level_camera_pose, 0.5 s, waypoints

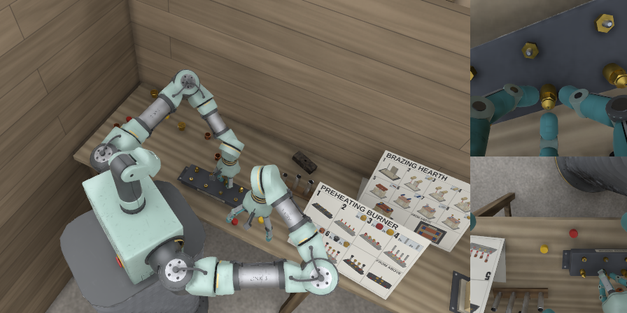R 168 1074 528, 0 100 0, -58 0 81, 142, tips 0 -80 147, 69 40 147, -69 40 147. L 96 1314 815, 0 100 0, -97 0 26, 23, tips 0 20 147, 16 -10 146, -17 -9 147. Base. Camera 2232, 8 81 58, 99 -10 0
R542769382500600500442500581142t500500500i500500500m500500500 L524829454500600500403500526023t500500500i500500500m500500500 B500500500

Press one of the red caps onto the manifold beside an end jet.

R545771381500600500442500582105t500516500i481489500m519489500 L527820446500600500401500489042t500509500i509495500m492495500 B499501501
